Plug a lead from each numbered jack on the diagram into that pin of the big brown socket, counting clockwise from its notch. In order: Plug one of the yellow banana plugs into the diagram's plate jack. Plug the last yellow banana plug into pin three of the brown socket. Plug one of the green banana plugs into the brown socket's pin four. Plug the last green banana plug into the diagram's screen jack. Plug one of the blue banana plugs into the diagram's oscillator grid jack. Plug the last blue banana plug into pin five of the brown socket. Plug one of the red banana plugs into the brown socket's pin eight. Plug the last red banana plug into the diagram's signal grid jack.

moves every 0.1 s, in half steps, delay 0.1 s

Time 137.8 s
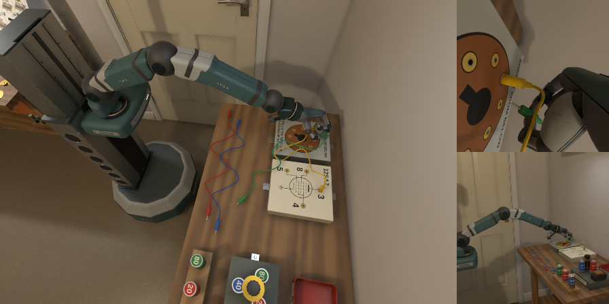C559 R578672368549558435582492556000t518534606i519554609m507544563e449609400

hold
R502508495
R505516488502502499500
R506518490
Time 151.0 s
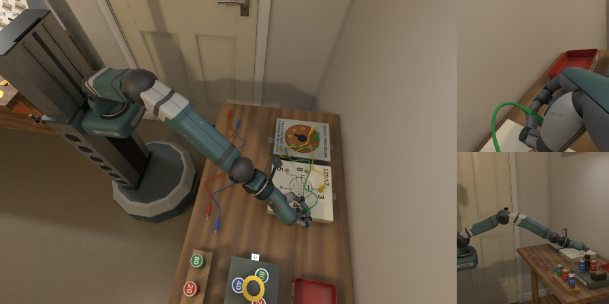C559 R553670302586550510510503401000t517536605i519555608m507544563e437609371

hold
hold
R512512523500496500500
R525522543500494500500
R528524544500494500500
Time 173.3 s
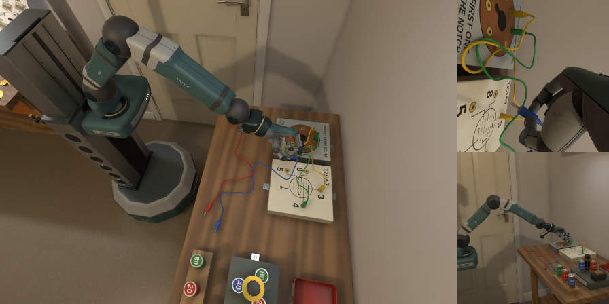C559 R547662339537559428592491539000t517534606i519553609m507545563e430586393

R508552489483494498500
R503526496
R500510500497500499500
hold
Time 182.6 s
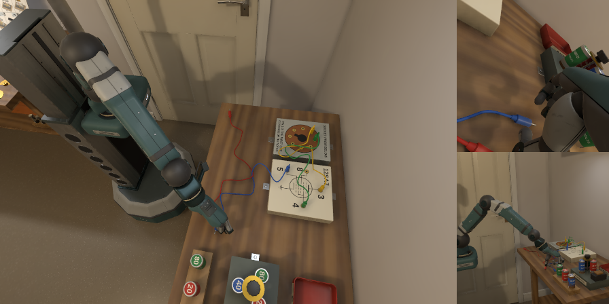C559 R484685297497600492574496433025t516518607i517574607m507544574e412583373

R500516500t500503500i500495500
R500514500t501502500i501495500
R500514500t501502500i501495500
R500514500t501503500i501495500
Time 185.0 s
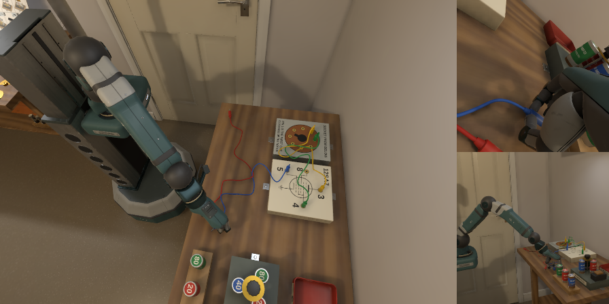C559 R484687298498600492574496433000t518536605i519555608m507544565e414585371

R539438531505510484500m500501498
R557436542508512477500
R566442546509514475500
R568446550508512473500
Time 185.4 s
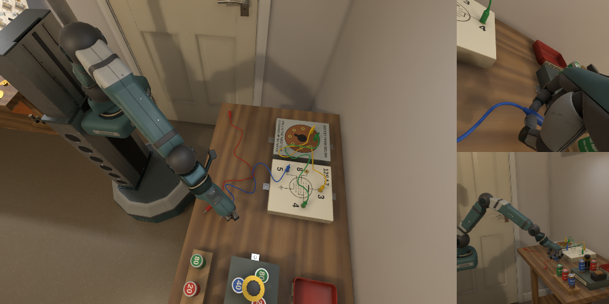C559 R494674305511599495567489427000t518536605i519555608m507545563e412580378

R571448553510510472500
R572452554511510474500
R575456555513510473500
R576460557514508472500
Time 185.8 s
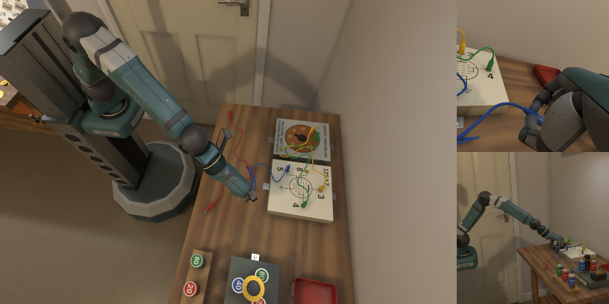C559 R512662317532595502557482420000t518536605i519555608m507545563e414578385

R577464559514508472500
R577468559515506474500
R579474558517506473500
R581478559517506473500i504480485
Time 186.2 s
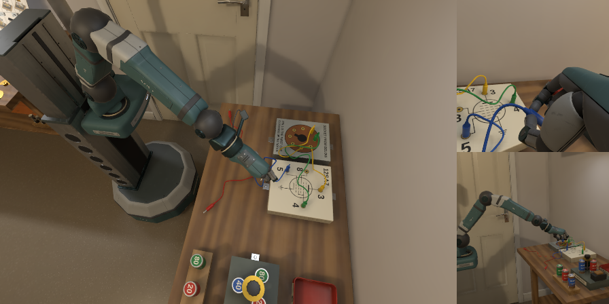C559 R527655328549587509550481415000t518536605i519555608m507545563e416578388

R581484559520506473500
R580494561520504473500
R582504560522504473500
R581516559523504474500
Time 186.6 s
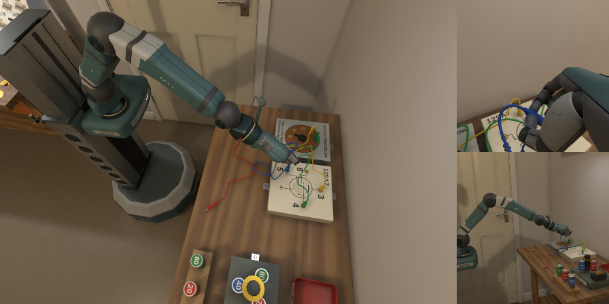C559 R545652341565574519543485411000t518535605i519555608m507545563e423582390

R575534555523504474500
R569552552523504474500
R556566540523504476500
R541572530523506479500t502519489i504480486
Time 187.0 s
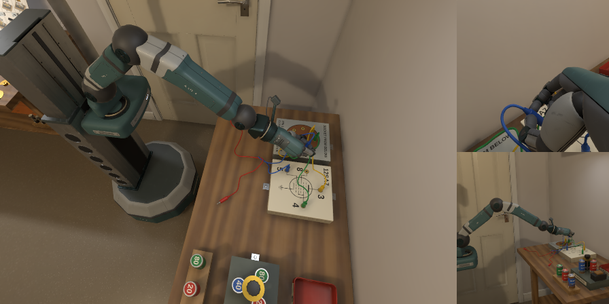C559 R561660352578557528538493408000t518535605i519555608m507545563e434591391

R524562519518504483500
R514546513512504489500
R507524505505502493500
R503508501
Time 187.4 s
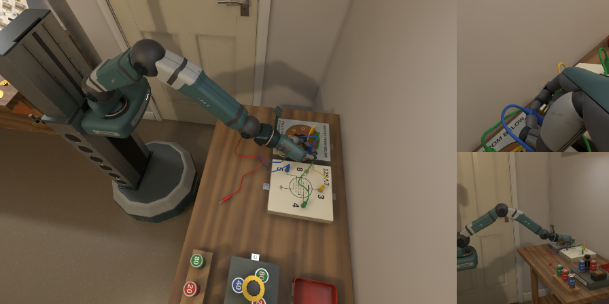C559 R566672356584544531535500406000t517536605i519555608m507545563e442601391

hold
hold
hold
R501480502
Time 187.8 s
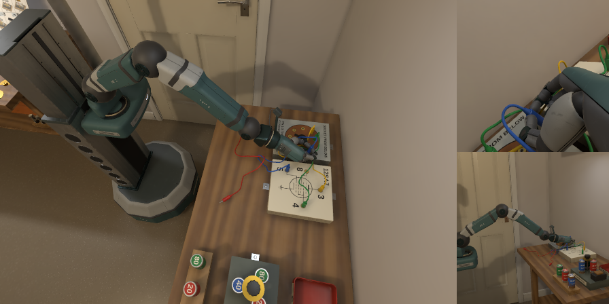C559 R566672356584544531535500406000t517536605i519555608m507545563e442602391

R504464507
R510472522501496502500
R517492536501494502500
R522502541500494500500
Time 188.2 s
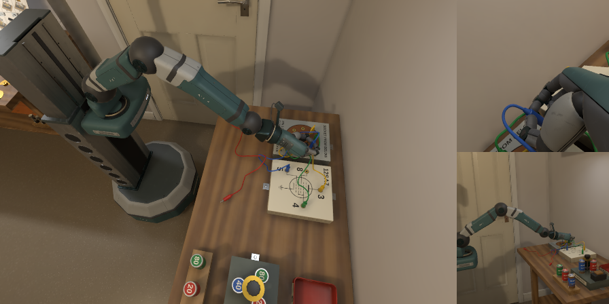C559 R568667360584544533536500407000t517536605i519555608m507545563e441600392

R520506537500494500500
R512516527
R507524517502498499500
R506526511
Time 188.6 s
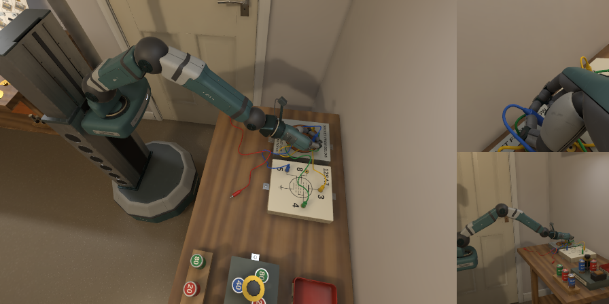C559 R571670366582544536540500408000t517536605i519555608m507545563e443602395

R505526509500498500500
R505522504
R504514500
R504508498
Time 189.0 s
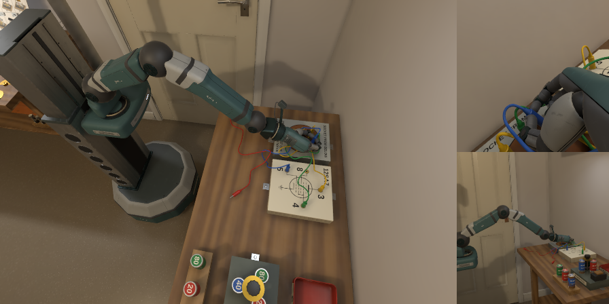C559 R572675368582544537540501409000t517536605i519555608m507545563e446606395

R502508499
R499506498
R496506497
R494504497
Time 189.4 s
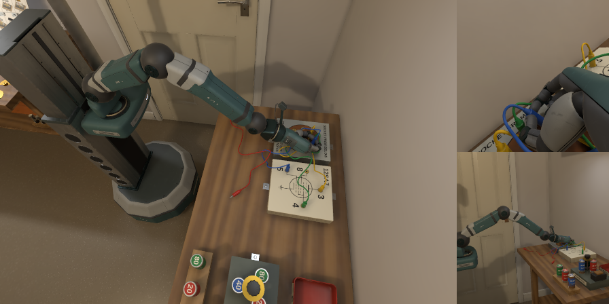C559 R573676368582544536540500409000t517536605i519555608m507545563e446606395

R491504496
R490504494497500506500
R489506492494498514500
R488506490494496519500
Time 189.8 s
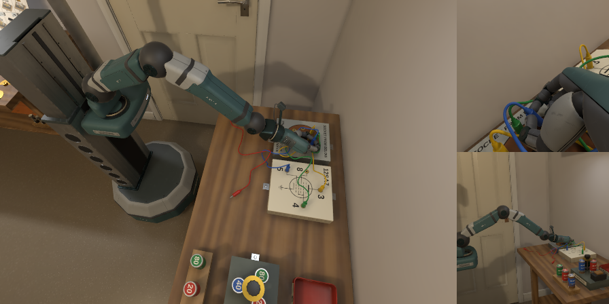C559 R571676367581547536541500409000t518536605i519555609m507545563e446605394

R485506490492496520500
R489506492492494518500
R493504495493494517500t503520488i505478484
R493504495495496512500
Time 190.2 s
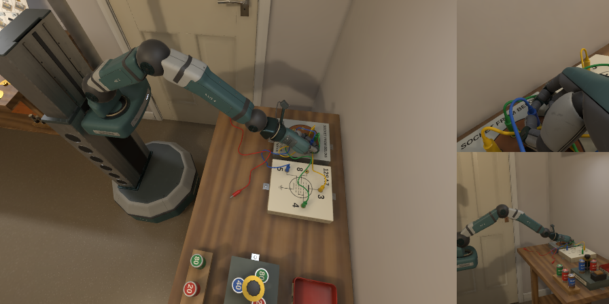C559 R570676366573558535544500410000t517536605i519555609m507545563e444603394

hold
hold
hold
hold
